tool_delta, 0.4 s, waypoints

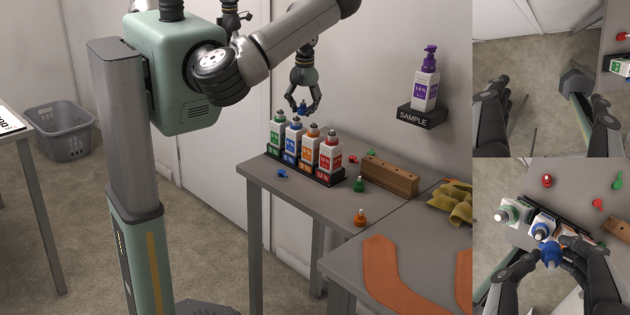R 196 657 1508, -1 100 0, 95 0 -30, 32, tips 0 -25 145, 23 20 146, 0 24 147, -23 20 146. L -36 563 1849, 0 100 0, 48 0 -88, 126, tips 0 76 145, 23 -74 147, 0 -74 147, -23 -74 147. Base. Camera 1720, -2 48 88, 100 3 0

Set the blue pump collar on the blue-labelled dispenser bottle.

R518479506499501487485t500503500i500500500m500495499r500500500 L500501500500500500500
